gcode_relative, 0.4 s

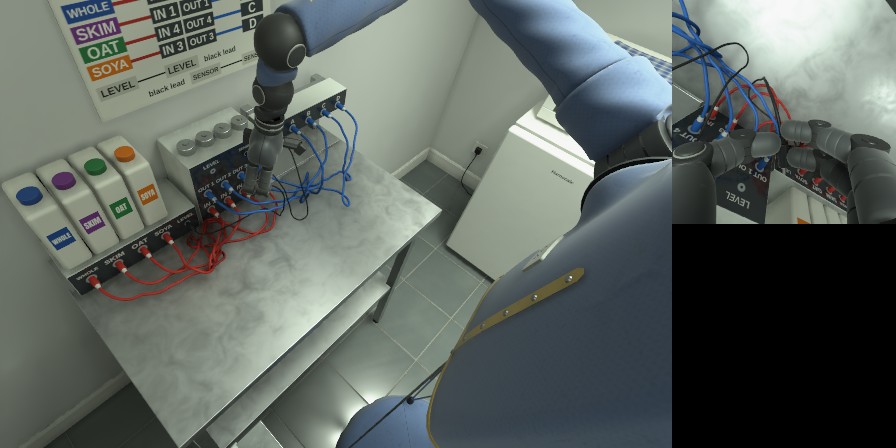R 721 -71 224, 12 7 -99, -47 88 1, 2, tips 0 -15 158, 15 6 160, -15 14 160. Base. Camera 244 391 898, 31 -55 -77, -80 -59 10

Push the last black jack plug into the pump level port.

G91 G1 X46.6 Y14.2 Z1.0 A-0.2 B1.4 C-29.7 S0.0
